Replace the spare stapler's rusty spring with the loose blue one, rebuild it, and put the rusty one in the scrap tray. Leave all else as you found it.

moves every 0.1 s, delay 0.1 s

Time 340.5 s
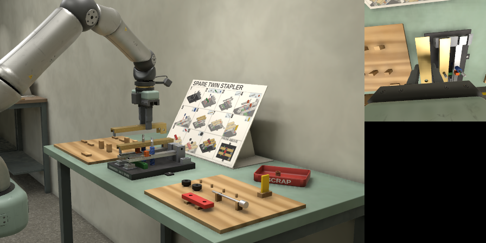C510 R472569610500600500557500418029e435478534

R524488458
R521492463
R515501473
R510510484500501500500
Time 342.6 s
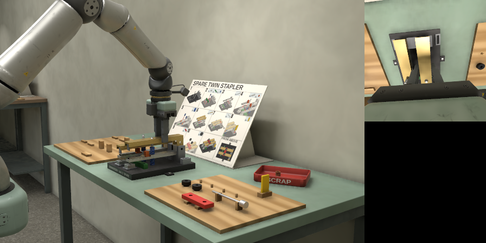C510 R485576588500600500557500418029e440475521

R500505500
R500504500
R500504500
R500504500
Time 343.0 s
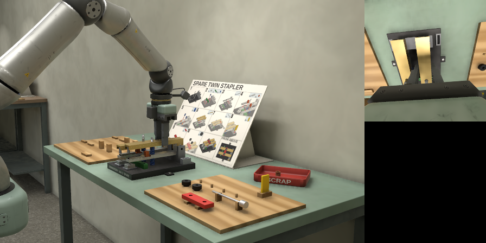C510 R485578588500600500557500418029e441476522

R500505500
R500505499
R500503499
hold
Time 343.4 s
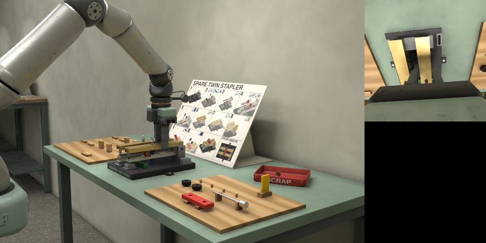C510 R485580588500600500557500418029e442477523

R500500500
hold
hold
R500501500500500500513
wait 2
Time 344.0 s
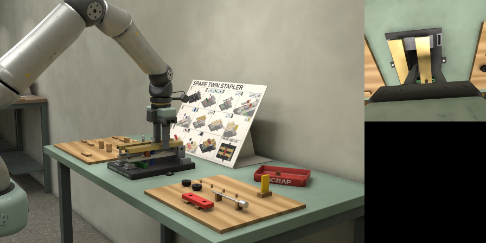C510 R485581588500600500557500418042e442477522

hold
R500496500
R500490499500501500500
R502485495500502500488
R505481490500504500500
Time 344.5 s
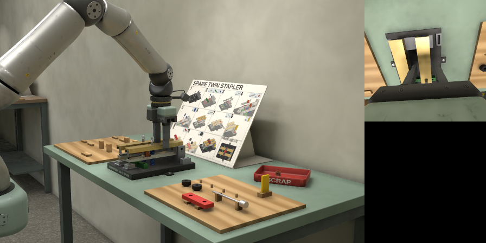C510 R485578587500600500556500417042e440475521

R512484478500509500500
R518492466500515500500
R522499457500519500500e501494479
R523501454500520500500
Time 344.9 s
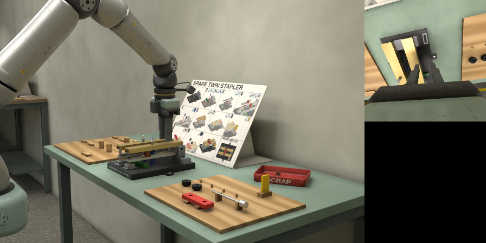C510 R492573576500600500541500409030e439471514

R524502452500521500500
R524502452500521500500
R524502453500521500500
R525502453500521500500
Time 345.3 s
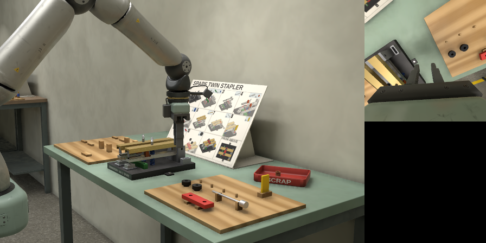C510 R501573558500600500514500401030e440470508

R525502453500521500500
R524502452500521500500
R524502452499520500500e508504483
R524503452499520500500
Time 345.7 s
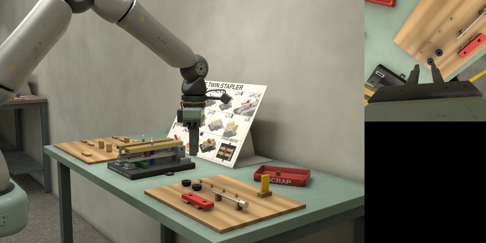C510 R513574534500600500478500402030e443471499

R525503452500521500500
R524502453500521500500
R524502453500521500500
R524502453500521500500
